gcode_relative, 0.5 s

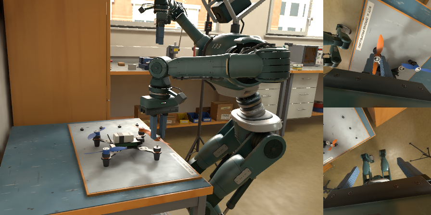R 338 -100 1101, 0 0 -100, 0 -100 0, 110. L 385 386 833, 1 0 -100, 91 41 1, 19. Base. Camera 488 1232 1138, -13 -96 -25, -99 12 5

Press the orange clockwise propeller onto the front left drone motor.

T2 G91 G1 X-0.5 Y2.6 Z-4.4 A0.0 B0.0 C0.0 S0.0
